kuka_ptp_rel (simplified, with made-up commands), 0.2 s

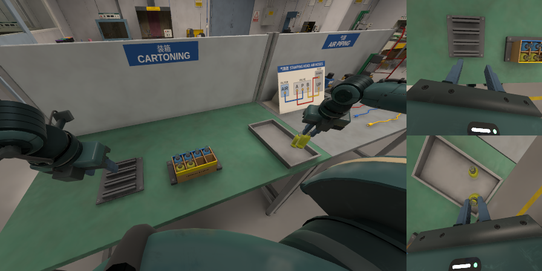R joints 57 111 -63 113 83 -70 -124, 320 -573 156, 23 -24 -94, -73 -68 0, 17. L joints 93 48 -84 128 -102 87 66, 412 136 185, 33 -8 -94, -25 -97 0, 50. Torso joints 360. Base. Head -23 41. Camera 107 -33 496, 69 -29 -66, -39 -92 0

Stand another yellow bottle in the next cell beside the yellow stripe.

R: PTP_REL {A1 -0.14, A2 -1.55, A3 3.11, A4 6.11, A5 -0.68, A6 -2.16, A7 0.93}
R: GRIP(0.0)
